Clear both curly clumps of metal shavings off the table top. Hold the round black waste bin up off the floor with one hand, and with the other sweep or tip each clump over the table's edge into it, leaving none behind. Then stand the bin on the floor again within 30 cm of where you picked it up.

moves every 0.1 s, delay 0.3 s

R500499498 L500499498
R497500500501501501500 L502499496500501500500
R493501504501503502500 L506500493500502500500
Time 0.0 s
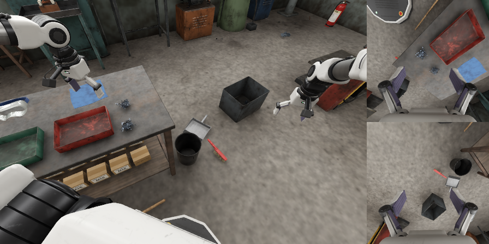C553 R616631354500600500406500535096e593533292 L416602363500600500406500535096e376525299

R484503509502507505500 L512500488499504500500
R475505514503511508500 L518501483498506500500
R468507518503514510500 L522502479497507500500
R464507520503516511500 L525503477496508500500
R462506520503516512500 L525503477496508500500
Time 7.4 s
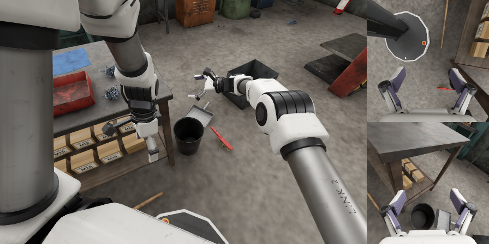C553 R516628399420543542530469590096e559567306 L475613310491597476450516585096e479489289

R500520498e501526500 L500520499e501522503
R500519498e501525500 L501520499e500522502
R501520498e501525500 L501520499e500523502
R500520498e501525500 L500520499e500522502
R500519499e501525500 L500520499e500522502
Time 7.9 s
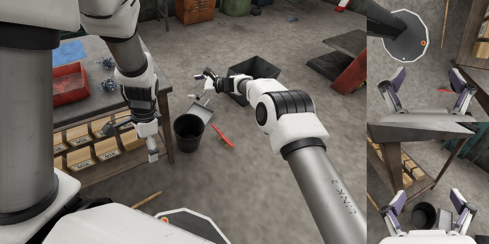C553 R516628399420543542530469590096e559567306 L475613310491597476450516585096e479489289

R500520499e501526500 L500521499e501523503
R501521498e501526500 L501521499e501523503
R501521498e501525500 L501521499e501523503
R500520498e501525500 L500520499e501522502
R500519498e501525500 L500520499e500522502
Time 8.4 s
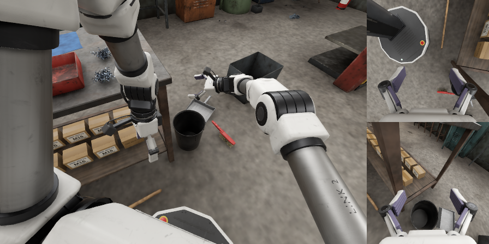C553 R516628399420543542530469590096e559567306 L475613310491597476450516585096e479489289

R500519498e501525500 L500520499e500522502
R500518499e501524500 L500519499e500522501
R500517499e501523500 L500517499e500521499
R500514498e500520500 L501515499e499520497
R500510498e501516500 L501511499e499515498
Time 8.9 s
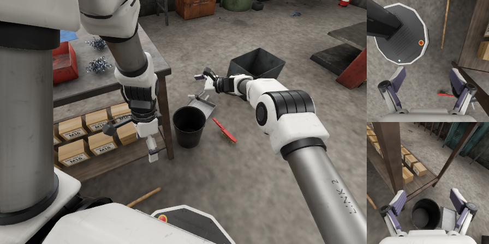C553 R516628399420543542530469590096e559567306 L475613310491597476450516585096e479489289

R500507499 L500508499e500511501
L500504499e500506503
R501502498
hold
hold
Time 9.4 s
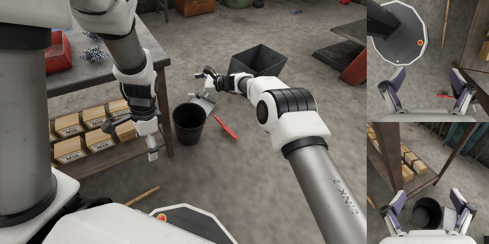C553 R516626399420543542530469590096e559566306 L475611310491597476450516585096e478488287

hold
hold
R500501499 L500502499
R500504499e501510500 L500505499e501507503
R500509498e501514500 L501509499e501512502
R500513498e501517500 L501513499e501516501
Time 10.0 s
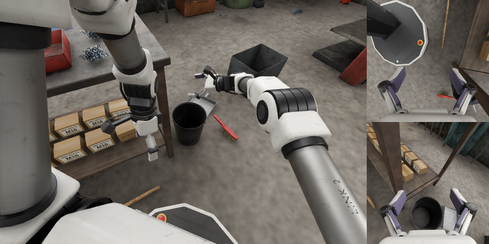C553 R516626399420543542530469590096e559566306 L475611310491597476450516585096e478488287

R500516499e501521500 L500517499e501519502
R500521499e501526500 L500522499e501523504
R500525499e501529500 L500526499e502526506
R500527499e502531500 L500527499e503527507
R501523499e501528500 L500524499e502524504
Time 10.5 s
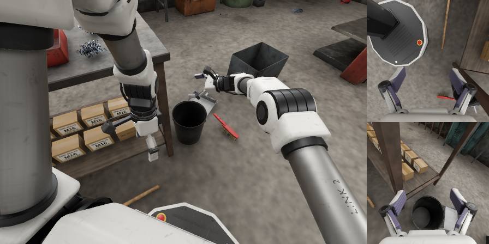C553 R516626399420543542530469590096e559566307 L475612310491597476450516585096e478488288

R501520498e501524500 L501520499e501522502
R500519498e501524500 L500520499e501522502
R500521498e501525500 L500521500e500522503
R500520499e501525500 L500520500e500523502
R500521499e501525500 L501520499e501523502
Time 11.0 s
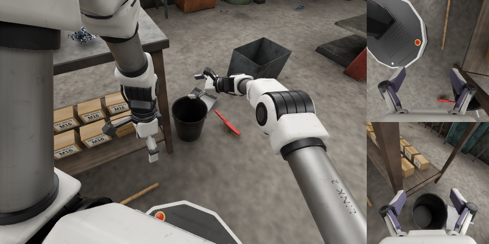C553 R516628399420543542530469590096e559567307 L475613310491597476450516585096e479489289

R500519499e501524500 L500520499e501522502
R500520498e501524500 L500520499e500522502
R500519498e501523500 L500519499e500522501
R500519499e501524500 L501519499e501522501
R500518499e501524500 L500519499e501522502
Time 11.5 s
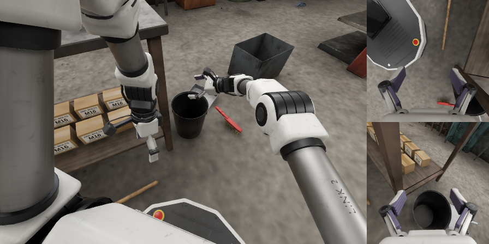C553 R516628399420543542530469590096e559568307 L475613310491597476450516585096e479489289

R500519499e501524500 L500520500e500522502
R500521499e501525500 L500521500e500523503
R500521499e501525500 L500521499e501523502
R501521498e501525500 L500522499e502523503
R501520498e501524500 L500520499e501523502
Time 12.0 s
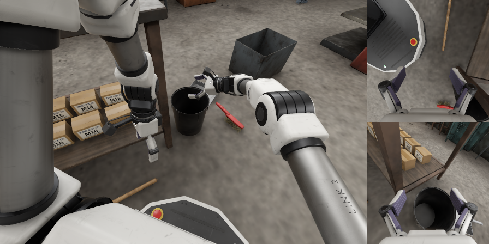C553 R516628399420543542530469590096e559567307 L475613310491597476450516585096e479489289

R500519499e501523500 L501519499e500522501
R500519499e500524500 L501519499e500522501
R500519499e501524500 L500521500e501523502
R500521499e501526500 L500522500e501524503
R500521499e501525500 L500521499e500523502
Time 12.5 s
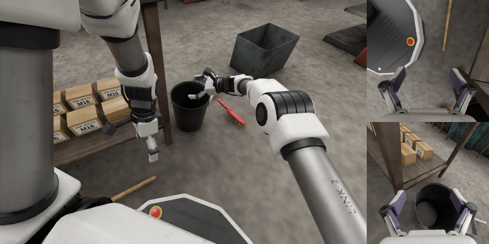C553 R516628399420543542530469590096e559567307 L475613310491597476450516585096e479489289

R500520499e501525500 L500520499e500522501
R500520499e501524500 L500520499e500522502
R500520499e501524500 L500520500e501522502
R500520499e501523500 L500520500e501522501
R500518499e500522500 L500518499e500522500
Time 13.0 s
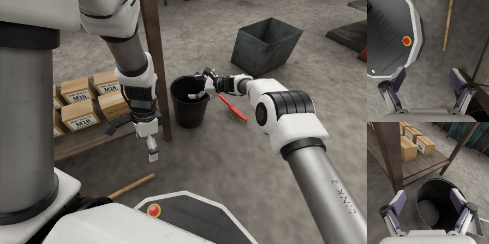C553 R516628399420543542530469590096e559567307 L475613310491597476450516585096e479489289

R500515499e500520500 L500516499e499520497
R500511499e500516500 L500512500e499516497
R500507499 L501508500e500511499
hold
hold
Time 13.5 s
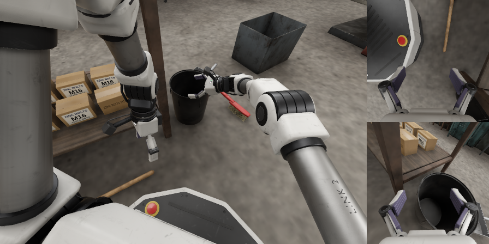C553 R516627399420543542530469590096e559567307 L475612310491597476450516585096e478489288

hold
R500503499
R499507499
R497512498499500500500
R495517498499499501500
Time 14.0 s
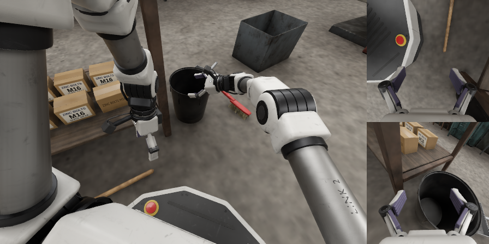C553 R516626399420543542530469590096e559566307 L475611310491597476450516585096e478488288

R494521497499499501500
R494522497
R494521497499500500500
R494520498498500500500
R496515498
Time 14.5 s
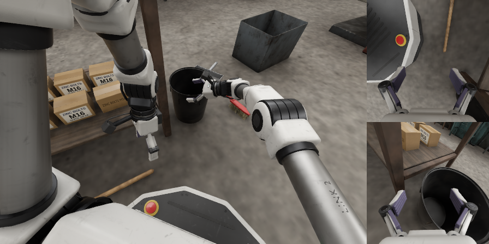C553 R514635399419543540530471591096e559574307 L475611310491597476450516585096e478488288

R497509498
R499503499
hold
hold
hold
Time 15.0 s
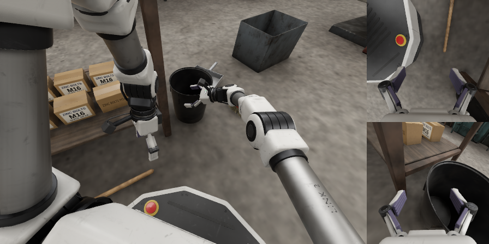C553 R511643398419544539529472592096e559584306 L475611310491597476450516585096e478488288

hold
R500499499
R500499500500499500500
hold
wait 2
R500499499500500500460
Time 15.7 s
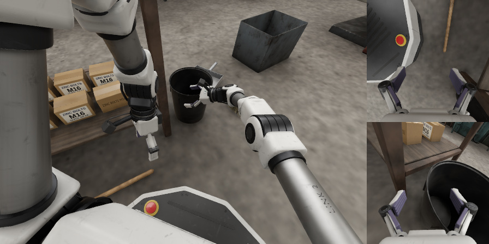C553 R511643399419544539529472592096e559586306 L475611310491597476450516585096e478488288

R500499499500500500460
R500499499500500500460
R500498499500500501460
R500499498500500501460
R500499498501501500460
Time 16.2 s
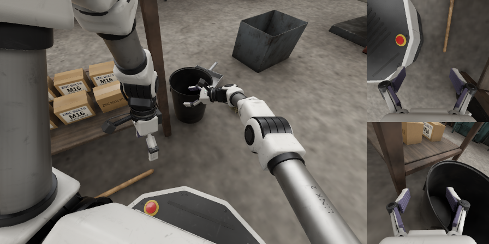C553 R511643399419544538529473592070e559588305 L475611310491597476450516585096e478488288

R500499499501501500470
R501499499500500500500
hold
hold
hold
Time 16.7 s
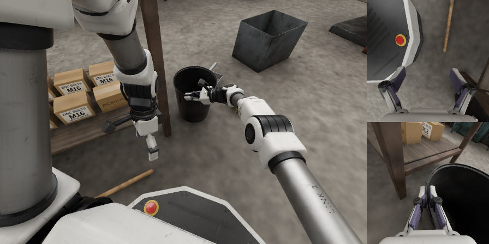C553 R511643398419544539529473592006e559587305 L475611310491597476450516585096e478488288

hold
R500497500
hold
R500497500
hold
hold
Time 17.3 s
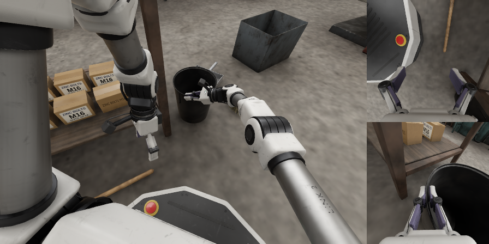C553 R511643398419544538529474592006e559588305 L475611310491597476450516585096e478488288

L500499499
R500496500 L500497499
R500493500e500496500 L500494499e501496502
R501489500e500492500 L500491500e501492503
R501486499e500489500 L500488500e501489504
R501482499e500485500 L500484499e501486503
R500478499502500499500e500481500 L500480499e501481503
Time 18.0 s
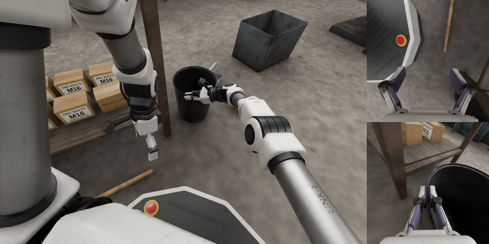C553 R511643398419544538529474592006e559587305 L475611310491597476450516585096e478488287

R500475500503500499500e500479500 L500477499e501479502
R500473499e500475500 L500474500e500477500
R501470499e500471501 L501471500e499476497
R501471499e500473501 L501473499e499477498
R500474499e500479500 L500476499e500479501
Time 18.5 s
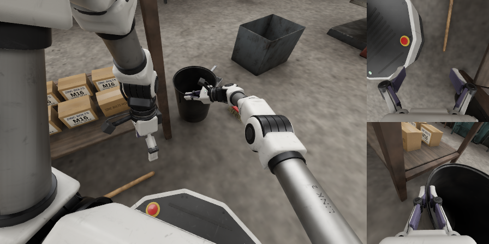C553 R511642398419544538529473592006e559587305 L475611310491597476450516585096e478488287

R500476499e500481500 L500477499e500479502
R500476499e500481500 L500477499e500479502
R501475499e500480500 L500476499e501479502
R501476499e500480500 L500477499e501479503
R501477499e501482499 L500478500e501480504
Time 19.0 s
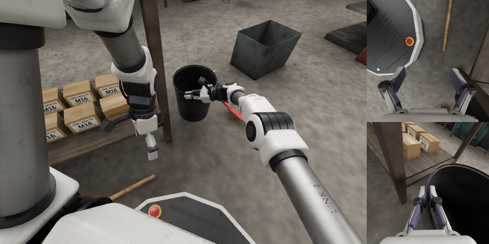C553 R511641398419544538529473592006e559584306 L475610310491597476450516585096e477487286

R500476499e500482500 L500478500e501479503
R500475499e500480500 L500476499e501479501
R500475499e500480500 L501477499e501479502
R500476499e501482499 L501478499e501479503
R500476499e500481500 L500477499e501479503
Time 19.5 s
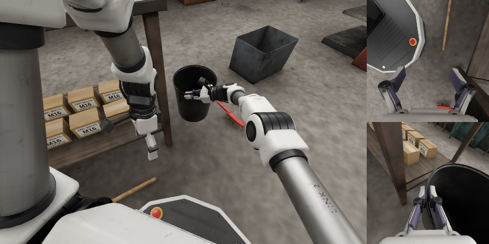C553 R511641398419544538529473592006e559584306 L475610310491597476450516585096e477487286

R501476499e501482499 L500477499e500479503
R501474499e501480500 L500476499e500478502
R501476499e501481500 L500477499e501479503
R500474499e500479500 L500476499e501478502
R500476499e500481499 L500477499e501479503
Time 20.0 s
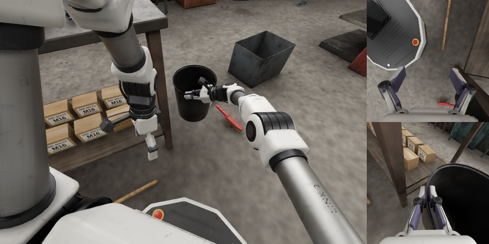C553 R511641398419544538529473592006e559584306 L475610310491597476450516585096e477487286

R500475499e500480500 L501476499e501479502
R501475498e501480500 L501476499e501479502
R501474499e501479500 L500475499e500478502
R501474499e501480500 L500476499e500478503
R500475499e500480500 L500477499e501479503
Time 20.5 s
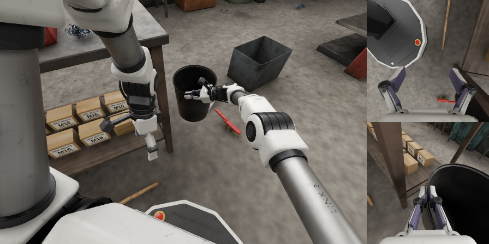C553 R511641398419544539529473592006e558584306 L475610310491597476450516585096e477487286

R500476498e500481500 L501477499e501480503
R500476498e501482499 L501477499e501479503
R500475498e501482499 L500477499e501479504
R501474499e501480500 L500476499e500478503
R501475499e501480500 L500476499e500478502
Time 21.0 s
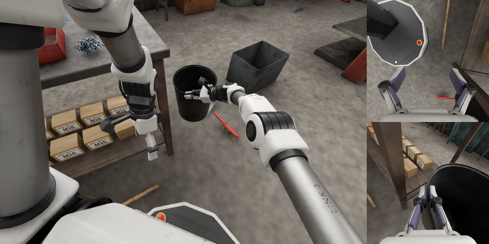C553 R511641398419544539529473592006e558584306 L475610310491597476450516585096e477487285

R501475499e501481500 L500477499e501479502
R500475498e500481500 L500477499e501479502
R500476498e501482499 L501477499e501479503
R500478498e501485499 L501479499e502480505
R501480499e501489498 L500481499e503481507
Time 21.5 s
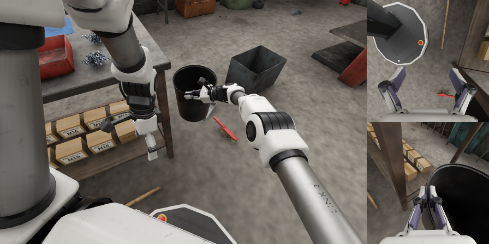C553 R511641398419544539529473592006e559584305 L475610310491597476450516585096e477487286

R501483499e501492498 L500484499e503484507
R501486498e501493499 L500488499e502489505
R500490498e501498499 L501492498e501494503
L501495498
hold
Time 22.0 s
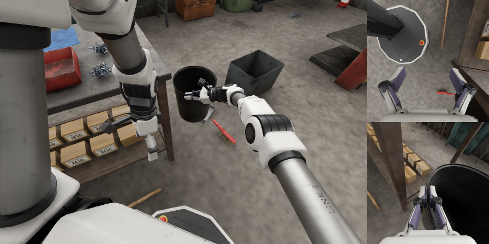C553 R511643398419544538529473592006e559587305 L475611310491597476450516585096e478488287

L500498499
hold
hold
R501493497502499500500 L501492502500499501460
R500489495502497500500 L502484506500498501460
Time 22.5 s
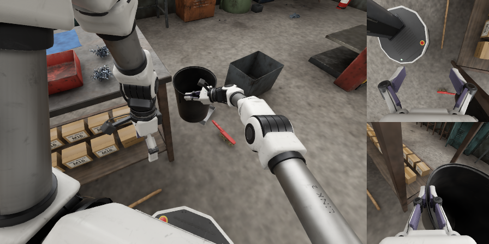C553 R511643398419544539529473592006e558587305 L475611310491597476450516585096e478488287

R500482491502494501500 L504472513500495501460
R500477489502491501500 L505461519500493502467
R501474487502489501500 L505454523500491502500
R501472486502489501500 L505452524499491502500
R501472485502489502500 L502452525499490503500
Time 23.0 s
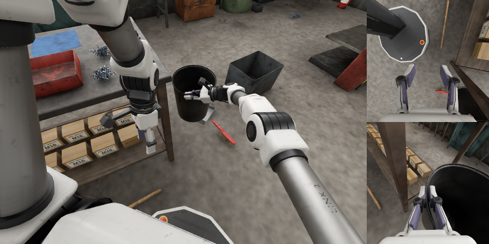C553 R511640397417543535525473593006e559583305 L475605313491597476447516583052e474486284

R501473484502489501500 L496455526499488504500
R502473484502489501500 L484463527499485504500
R503473484502490501500 L471474526499483505500
R503474484502490502500 L461485524499482505500
R504477484502491501500 L456492521500482505500
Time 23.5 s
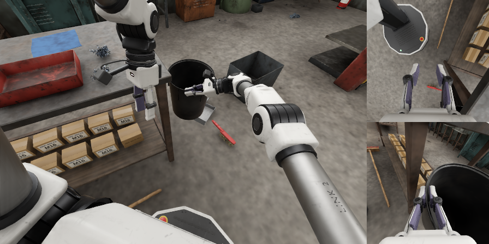C553 R511627390410540518508473596006e560576306 L476582326491596473433514572040e460481281

R504481488501493501500 L454495520500482506500
R503487491501495501500 L454496520500482506500
R502493495 L455497520499482506500
L455496520499482506500
L455496520499482506500
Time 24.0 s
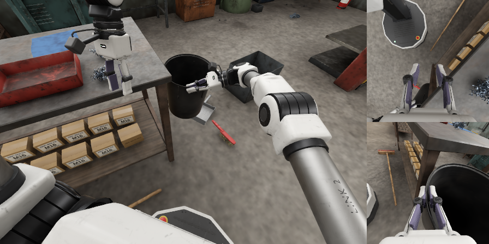C553 R513616383408538504493473596006e562568306 L457574339494595469413510547040e431485292

L458496518500484506500
L468497513500488505500
L480498508500492504500
L491499503500496503500
hold
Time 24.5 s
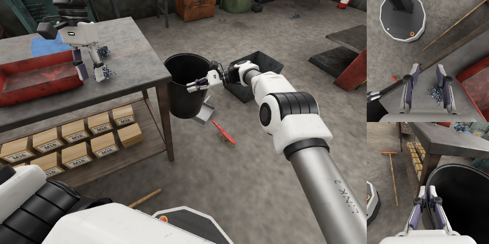C553 R513615382407538502491473596006e562568306 L435572350497594466402503517040e407497298

L500499499
hold
hold
R500498498502500501500
hold
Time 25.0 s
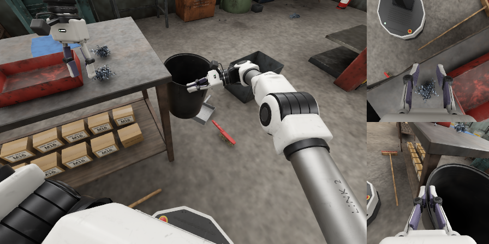C553 R513615382407538502491473596006e562568306 L429572353497594466400500510040e404499300

L500505499
L499512499
L498525499
L498533501501501500500
L496530508501507499500
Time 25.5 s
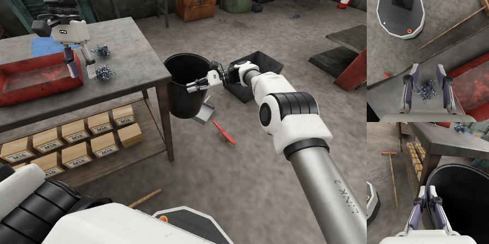C553 R513615382407537502491472596006e562568306 L429573353496594466401500510040e404500300

L495520516502514499500
L495510522503518500500
L496502524503520500500
L497499523503520500500
L497498521503520499500
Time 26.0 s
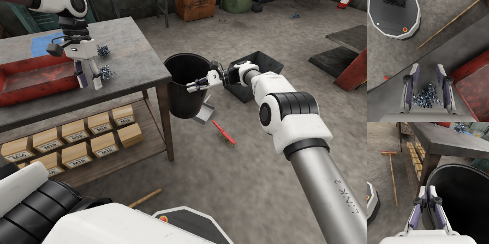C553 R513615382407537502491472596006e563568306 L427587358493594467403501523040e403505306

L497498519502521499500
L498498518502521499500
L500499516503520499500
L501499514503520499500
L502499514503520499500
